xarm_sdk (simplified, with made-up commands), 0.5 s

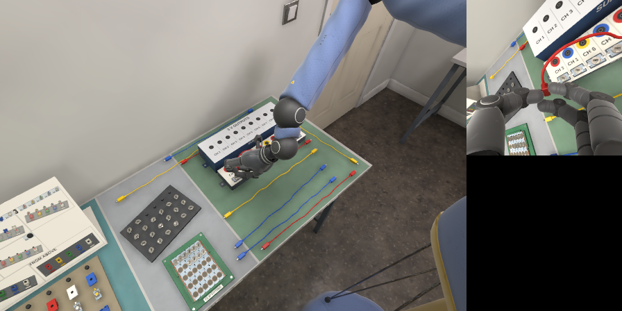R 621 -407 134, 58 -13 -80, -80 -28 -54, 0, tips 0 -12 159, 15 15 161, -15 -1 155. Base. Camera 494 119 921, 15 -60 -79, -98 -20 -4
arm.set_servo_cartesian([621.3, -407.4, 134.0, -146.2, -15.4, -80.8])
arm.set_gripper_position(0)
arm.move_thumb(0.0, -12.2, 158.9)
arm.move_index(15.2, 15.4, 161.4)
arm.move_middle(-15.2, -0.7, 154.9)
base.move(0.0, 0.0, 0.0)

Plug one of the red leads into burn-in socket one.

arm.set_servo_cartesian([616.8, -438.3, 97.7, -158.1, -43.5, -61.3])
arm.move_thumb(0.0, 7.1, 144.4)
arm.move_index(15.2, -7.8, 148.2)
arm.move_middle(-15.2, -7.1, 150.6)
base.move(-0.1, 0.0, 0.0)
